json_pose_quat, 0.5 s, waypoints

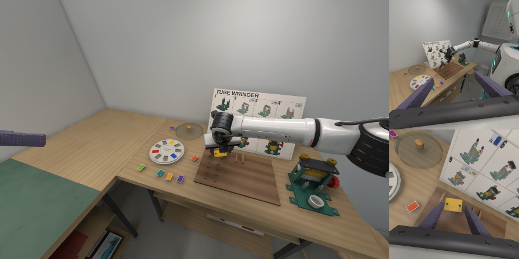R 604 -68 49, 46 -11 -88, 10 -98 17, 67. L 261 299 341, 44 -82 -38, -80 -54 25, 128. Base. Camera 157 9 489, 81 9 -58, 11 -99 0
{"right": {"position": [0.604, -0.068, 0.049], "rotation": [0.073, 0.967, 0.071, 0.235], "gripper": 0.067}, "left": {"position": [0.261, 0.299, 0.341], "rotation": [0.350, 0.763, -0.326, 0.435], "gripper": 0.128}, "base": [0.000, 0.000, 0.000]}

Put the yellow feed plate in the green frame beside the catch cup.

{"right": {"position": [0.608, -0.067, 0.033], "rotation": [0.073, 0.967, 0.067, 0.235], "gripper": 0.027}}
